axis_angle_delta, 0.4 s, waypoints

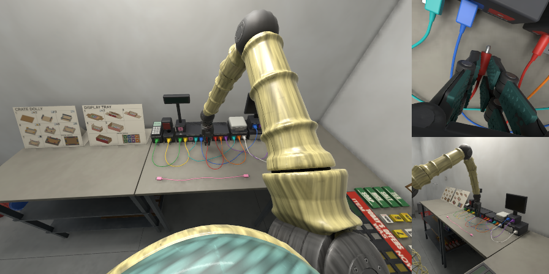R 762 -375 72, 6 -2 -100, -34 -94 0, 12. Base. Head -27 42. Camera 124 -40 762, 66 -34 -67, -46 -89 0

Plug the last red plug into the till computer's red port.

position: 1.4 -0.6 -2.4; rotation: -0.05 -0.11 -0.99 3.9; gripper: 0.6
base: 0.0 0.0 0.0
